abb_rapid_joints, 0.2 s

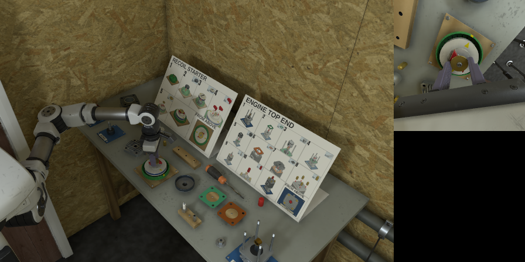R joints -43 98 81 105 80 96 -3, 717 -85 904, 0 0 -100, -87 -50 0, 35. Torso joints 547. Base. Camera 26 -820 1886, 61 46 -64, 60 -80 0
MoveAbsJ [-43.2,97.8,81.3,104.9,80.1,96.1,-2.6], vmax, fine, tool0;
g_MoveTo 34.7;
Set_torso [547.5];
Set_base [0.0,0.0,0.0];

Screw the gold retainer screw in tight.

MoveAbsJ [-42.7,95.7,79.7,104.7,81.6,98.3,27.7], vmax, fine, tool0;
g_MoveTo 0.2;
Set_base [0.1,0.0,0.0];
